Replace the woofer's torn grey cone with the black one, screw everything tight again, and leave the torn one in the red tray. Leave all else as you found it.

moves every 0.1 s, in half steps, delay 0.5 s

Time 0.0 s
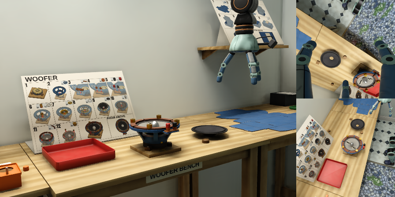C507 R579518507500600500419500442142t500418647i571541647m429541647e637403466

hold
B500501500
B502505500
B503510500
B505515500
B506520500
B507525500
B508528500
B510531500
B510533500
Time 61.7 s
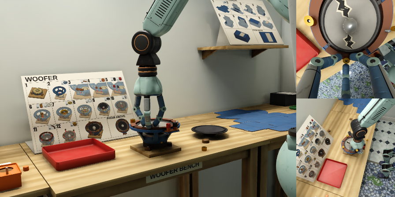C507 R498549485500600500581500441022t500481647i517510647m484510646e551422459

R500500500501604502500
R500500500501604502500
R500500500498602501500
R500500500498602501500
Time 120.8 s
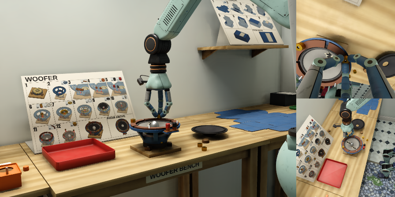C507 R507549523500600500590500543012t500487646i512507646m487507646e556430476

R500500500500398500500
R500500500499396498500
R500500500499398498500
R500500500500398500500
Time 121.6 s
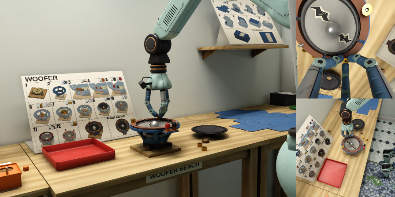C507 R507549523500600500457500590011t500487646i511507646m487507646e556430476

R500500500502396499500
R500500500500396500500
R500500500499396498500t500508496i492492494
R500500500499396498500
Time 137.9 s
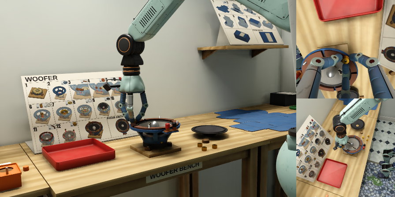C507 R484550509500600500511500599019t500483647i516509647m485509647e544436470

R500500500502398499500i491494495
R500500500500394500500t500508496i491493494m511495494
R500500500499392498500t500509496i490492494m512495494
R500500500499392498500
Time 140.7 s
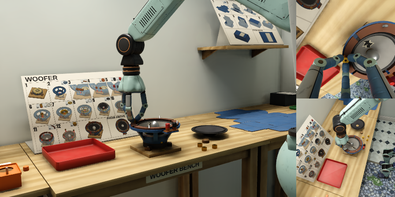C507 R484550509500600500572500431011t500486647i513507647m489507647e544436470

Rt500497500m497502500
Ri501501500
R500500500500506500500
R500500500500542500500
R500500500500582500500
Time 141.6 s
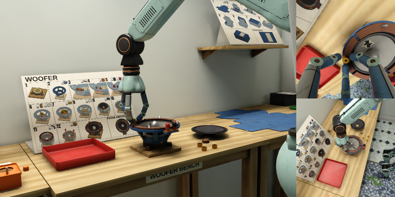C507 R484550509500600500571500429024t500480647i517510647m483510647e544436470

R500500500500604500500
R500500500500602500500
R500500500500602500500
R500500500500604500500
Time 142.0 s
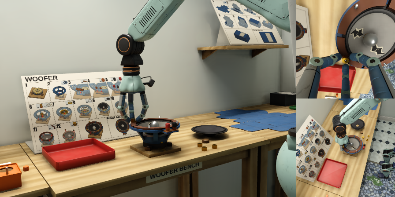C507 R484550509500600500509500400024t500480647i517510647m483510647e544436470

R500500500500604500500
R500500500500604500500
R500500500499602503500
R500500500499604503500
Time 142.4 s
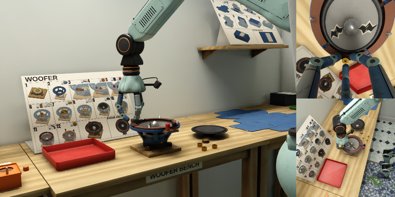C507 R484550509500600500436500423024t500480647i517510647m483510647e544436470

R500498500500604500500
R500500500500602500500
R500500500500602500500
R501500502500604500500
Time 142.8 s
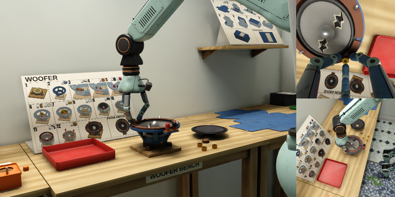C507 R484550509501600500400501491024t500480647i517510647m483510647e544436470

R500500500500604500500
R500500500501604502500
R500500500501604502500
R500500500498604501500
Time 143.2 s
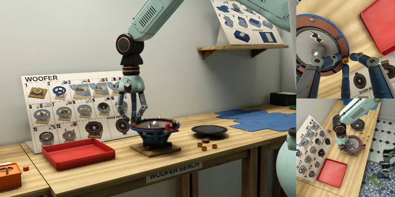C507 R484550509500600500423500564024t500480647i517510647m483510647e544436470

R500500500498604501500
R500500500500602500500
R500500500500602500500
R500500500500604500500
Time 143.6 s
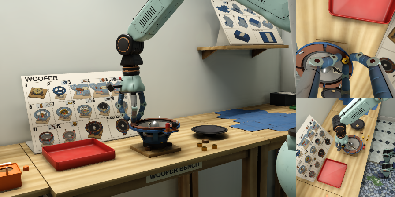C507 R484550509500600500491500600024t500480647i517510647m483510647e544436470

R500500500500604500500
R500500500500602500500
R500500500500602500500
R500500500500596500500
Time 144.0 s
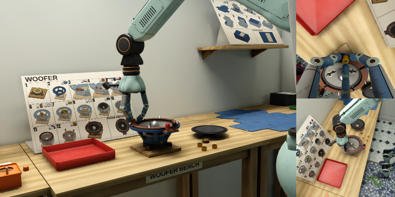C507 R484550509500600500564500577024t500480647i517510647m483510647e544436470

R500500500502560499500
R500500500502522499500
hold
hold
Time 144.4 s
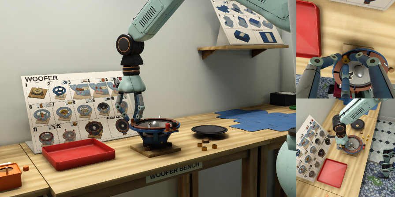C507 R484550509500600499600500509024t500480647i517510647m483510647e544436470

Rt500506500i495497500m505497500
hold
Rt500506500i495497500m505497500
Rt500506499i494497499m506497499
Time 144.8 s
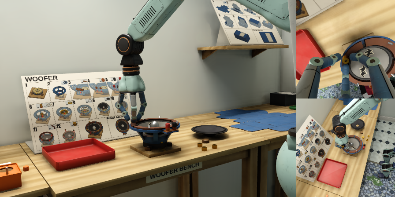C507 R484550509500600500593500462024t500480647i517510647m483510647e544436470

R500500500500492500500t500502499i498499499m502499499
R500500500500456500500t500504498i494497497m506496497
R502500499500418500500t500507496i490494494m510494494
R502500499500400500500t500510495i488492493m513493493
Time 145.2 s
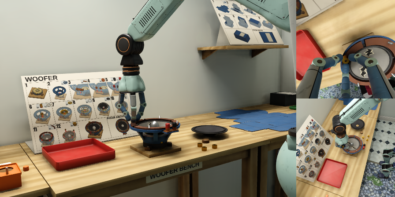C507 R484550509500600500593500462015t500485647i514508647m487508647e544436470

R500500500500396500500m513494493
R500500500500398500500
R500500500500398500500
R500498500499396498500i490493494m512495494
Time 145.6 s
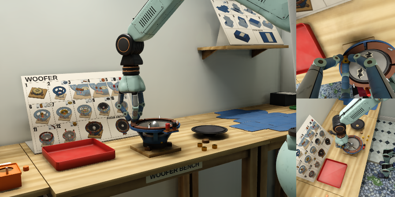C507 R484550509500600500599500485013t500486647i512508647m487507647e544436470

R500498500499396498500
R500500500500396500500
R500500500500396500500
R500498500500396500500
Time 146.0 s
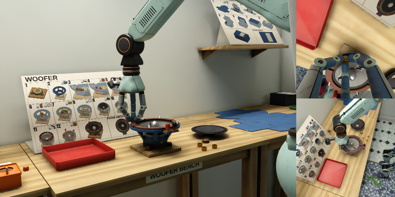C507 R484550509500600500581500559011t500486647i512507647m488506647e544436470

R500498500500396500500
R500498500500398500500
R500500500500398500500
R500500500500398500500
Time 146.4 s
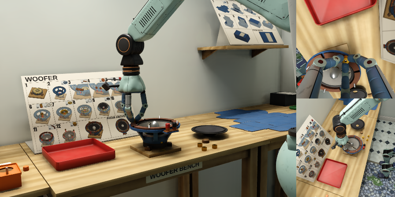C507 R484550509500600500516500599011t500486647i512507647m488506647e544436470

R500500500499394498500
R500498500501396497500i490492494m513495493
R500498500502396499500
R500500500500398500500
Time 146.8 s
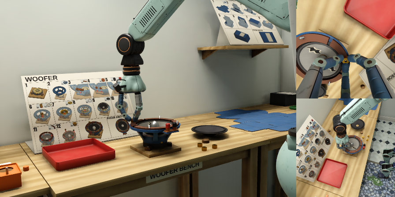C507 R484550509500600500441500581011t500486647i512507647m488506647e544436470

R500500500500398500500
R500500500500396500500
R500498500500396500500
R500498500500398500500
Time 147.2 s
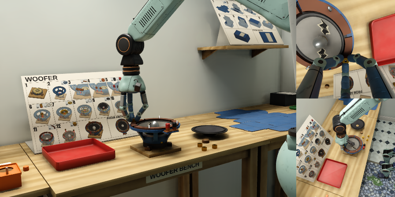C507 R484550509500600500401500515011t500486647i512507647m488506647e544436470

R500500500502398499500
R500500500502396499500
R500500500499396498500
R500498500499396498500
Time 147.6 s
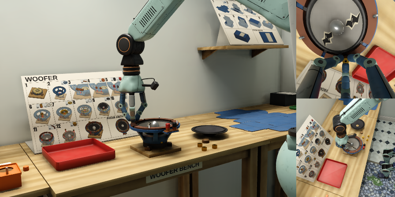C507 R484550509500600500420500440011t500486647i512506647m488507647e544436470

R500498500500398500500
R500500500500398500500
R500500500500406500500
R500500500500440500500
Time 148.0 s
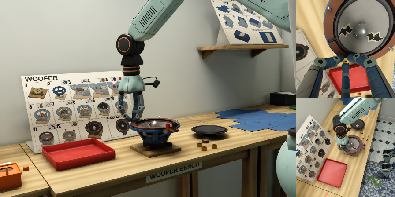C507 R484550509500600500486500401011t500486647i512506647m488507647e544436470

hold
Rt500508496i491494495m510495494
Rt500506497i493495496m509496496
Rt500505498i494497497m507497497
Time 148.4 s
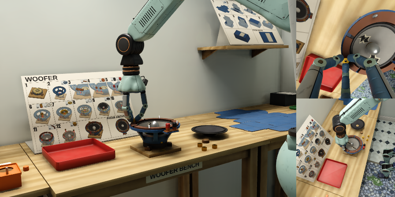C507 R484550509500600500559500420011t500486647i512506647m488507647e544436470

Rt500502499i498499499m502499499
Rt500499500i501500500m499500500
Rt500497500i503501500m498501500
Rt500495500i504502500m496502500
hold
Rm497502500
Ri501501500
R500500500500506500500
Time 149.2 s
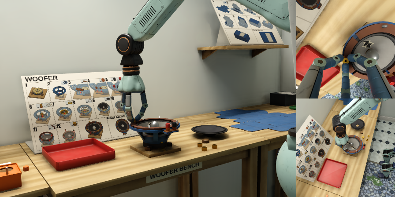C507 R484550509500600500572500431013t500485647i513507647m487507647e544436470

R500500500500542500500
R500500500500582500500
R500500500500600500500
R500500500501602502500
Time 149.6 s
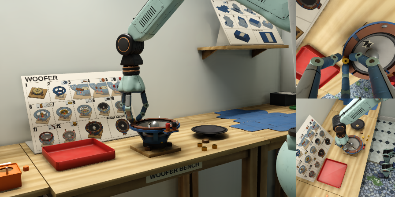C507 R484550509500600500572500431022t500481647i517509647m484509647e544436470

R500498500501604502500
R500498500500604500500
R500500500500604500500
R500502500500604500500
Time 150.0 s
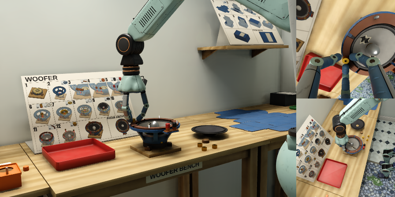C507 R484550509500600500546500411023t500480647i517509647m483510647e544436470

R500500500498604501500
R500500500498604501500
R500500500500602500500
R500500500500604500500
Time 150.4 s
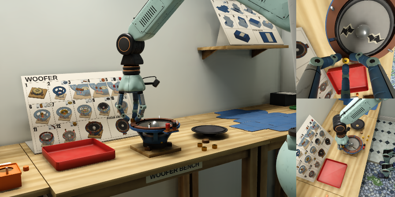C507 R484549509500600500470500405023t500480647i517509647m483510647e544436470

R500500500500604500500
R500500500500604500500
R500500500500600500500
R500500500501602502500
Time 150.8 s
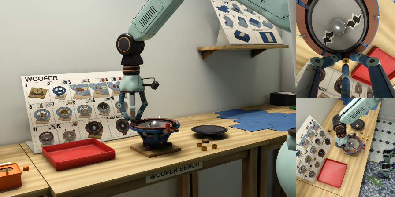C507 R484549509500600500411500454023t500480647i517509647m483510647e544436470

R500500500501604502500
R500500500498604501500
R500500500498602501500
R500500500500602500500
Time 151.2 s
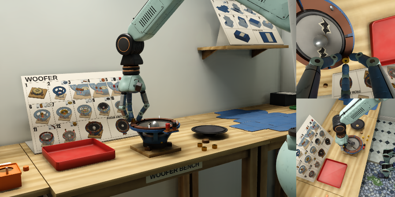C507 R484549509500600500405500530023t500480647i517509647m483510647e544436470

R500500500500604500500
R500500500501602502500
R500500500501604502500
R500500500500604500500
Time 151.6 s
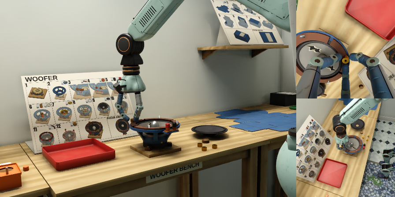C507 R484549509500600500455500589023t500480647i517509647m483510647e544436470

R500500500500604500500
R500500500500602500500
R500500500500602500500
R500500500500602500500
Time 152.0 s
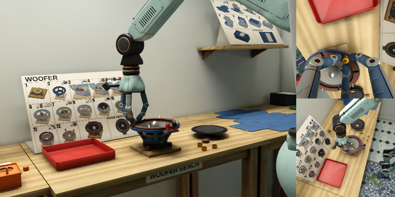C507 R484549509500600500530500595023t500480647i517509647m483510647e544436470

R500500500501602502500
R500500500501596502500
R502500499500560500500
R500500500500522500500
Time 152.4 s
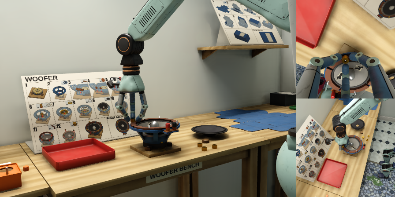C507 R484549509500600500589500546023t500480647i517509647m483510647e544436470

hold
hold
Rt500506500i495498500m505497500
hold
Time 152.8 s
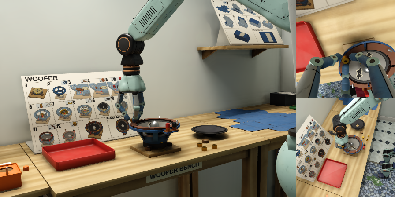C507 R484549509500600500596500472023t500480647i517509647m483510647e544436470

Rt500506500i495497500m505497500
Rt500506499i495497499m506497499
R500500500500492500500t500502499i498499499m502499499
R500500500500456500500t500504498i494497497m506496497
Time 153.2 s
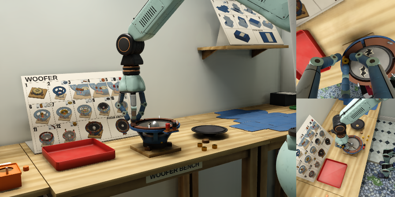C507 R484549509500600500593500462023t500481647i517509647m483510647e544436470

R500500500499418498500t500507496i490494494m510494494
R500500500499400498500t500510495i488492493m513493492
R500500500500396500500i490492494m513494493
R500498500500398500500
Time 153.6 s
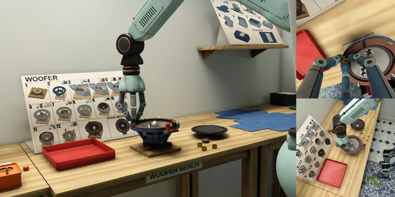C507 R484549509500600500593500463013t500486647i513507647m487508648e544436470

R502498499500396500500
R500500500500396500500
R500500500500398500500
R500500500500396500500
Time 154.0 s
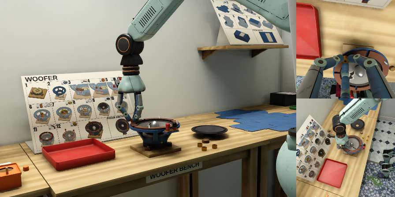C507 R484550509500600500597500523011t500486647i511507646m487507647e544436470

R500498500500396500500
R500498500500396500500
R500500500500394500500
R500500500500396500500
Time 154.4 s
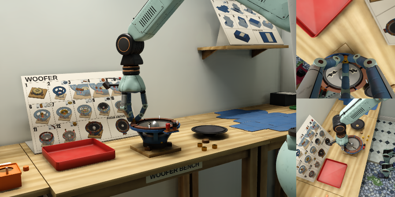C507 R484549509500600500553500585011t500487647i511507647m488507647e544436470

R500500500501398497500
R500498500501398497500i491491494
R500500500500396500500
R500500500500398500500
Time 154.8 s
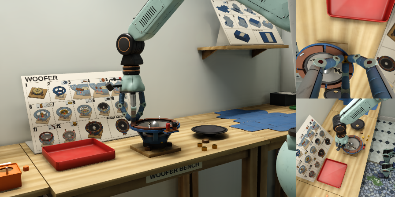C507 R484549509500600500476500597011t500487647i511507647m488507647e544436470

R500498500500398500500
R500498500500396500500
R500498500500396500500
R500500500502398499500
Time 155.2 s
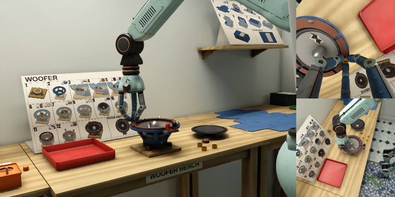C507 R484549509500600500414500551011t500486647i511507647m488507647e544436470

R500500500502396499500
R500498500499396498500
R500498500499396498500
R500500500500398500500
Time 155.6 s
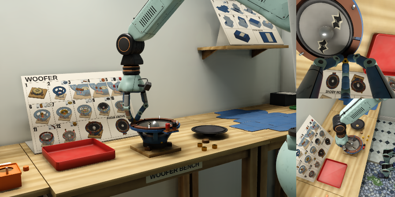C507 R484549509500600500403500476011t500486647i512507647m488507647e544436470

R500500500500396500500
R500498500500396500500
R500498500500398500500
R500500500500398500500
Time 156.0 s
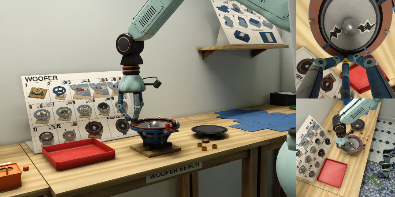C507 R484549509500600500448500414011t500486647i512507647m488507647e544436470

R500500500500404500500
R500498500500440500500
R500498500500480500500
Rt500508496i492492495m509494495
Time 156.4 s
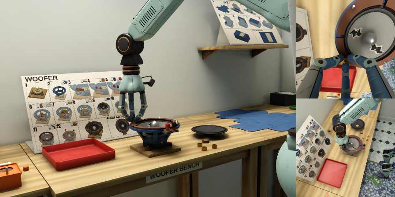C507 R484549509500600500525500403011t500486647i512507647m488507647e544436470

R500500500t500507497i494493496m507495496
Rt500505498i495495497m506496497
Rt500502499i498498499m502499499
Rt500499500i501501500m499501500
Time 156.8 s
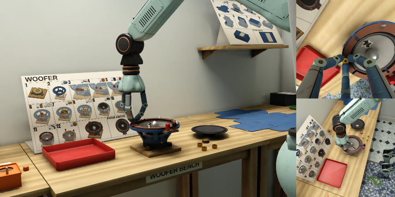C507 R484549509500600500572500430011t500486647i512507647m488507647e544436470

Rt500497500i503502500m498502500
Rt500495500i504503500m496503500
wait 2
Rm499500500
R500500500500506500500
R500500500500542500500
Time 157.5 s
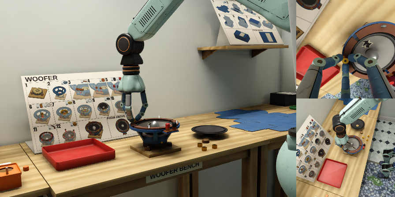C507 R484549509500600500572500431016t500484647i514508647m486508647e544436470

R500500500501582502500
R500500500501602502500
R500500500500604500500
R500500500500604500500
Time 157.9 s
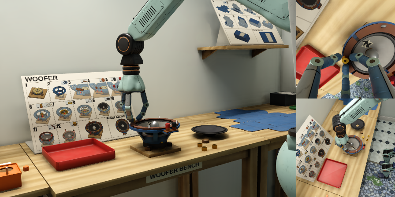C507 R484549509500600500572500430023t500480647i516510647m483510647e544436470

R500500500500604500500
R500500500498602501500
R500500500498602501500
R500500500500602500500
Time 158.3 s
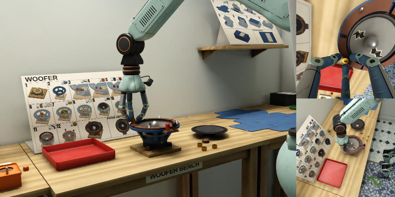C507 R484549509500600500519500402023t500480647i516510647m483510647e544435470

R500500500500602500500
R500500500500604500500
R500500500500602500500
R500500500500602500500
